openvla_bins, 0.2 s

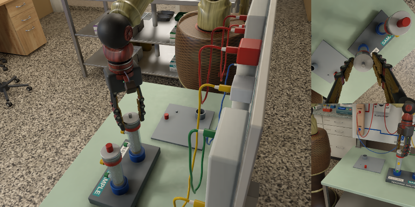R -75 44 799, 8 78 62, -92 30 -26, 52. Base. Camera 734, -8 -78 -62

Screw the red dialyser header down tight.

128 128 128 133 192 180 94 128 128 128
